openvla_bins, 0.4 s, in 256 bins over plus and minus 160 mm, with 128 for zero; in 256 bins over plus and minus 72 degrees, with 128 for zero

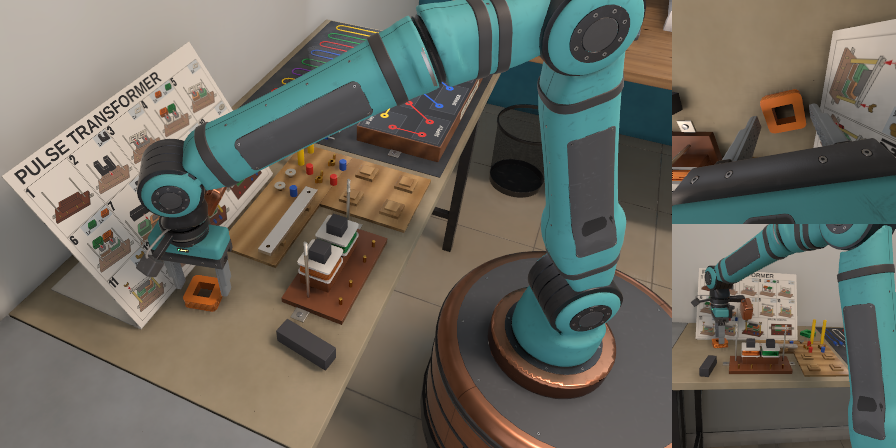R -218 97 896, 1 71 71, -98 -14 15, 69. Camera 726, 0 -71 -70

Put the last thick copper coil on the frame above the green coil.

128 134 135 128 128 128 159
